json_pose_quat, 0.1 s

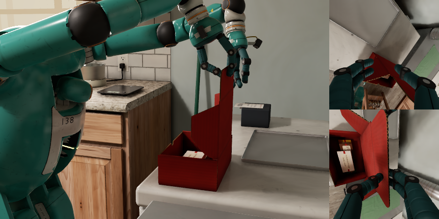R 613 -23 294, 48 -1 -88, 88 -1 48, 1, tips 0 -10 146, 12 8 147, -12 9 147. L 632 143 246, 16 -32 -93, 48 -80 36, 46, tips 0 32 145, 12 -31 146, -12 -31 146. Base. Camera 774 -1059 435, -29 93 -23, 95 30 -1
{"right": {"position": [0.613, -0.023, 0.294], "rotation": [0.176, 0.688, 0.683, 0.172], "gripper": 0.001, "thumb": [0.000, -0.010, 0.146], "index": [0.012, 0.008, 0.147], "middle": [-0.012, 0.009, 0.147]}, "left": {"position": [0.632, 0.143, 0.246], "rotation": [0.177, 0.948, 0.260, 0.037], "gripper": 0.046, "thumb": [0.000, 0.032, 0.145], "index": [0.012, -0.031, 0.146], "middle": [-0.012, -0.031, 0.146]}, "base": [0.000, 0.000, 0.000]}

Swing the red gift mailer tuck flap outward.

{"right": {"position": [0.609, -0.023, 0.293], "rotation": [0.197, 0.682, 0.677, 0.195], "gripper": 0.000, "thumb": [0.000, 0.009, 0.136], "index": [0.012, -0.004, 0.140], "middle": [-0.012, -0.005, 0.140]}, "left": {"thumb": [0.000, 0.033, 0.145], "index": [0.012, -0.032, 0.146]}}
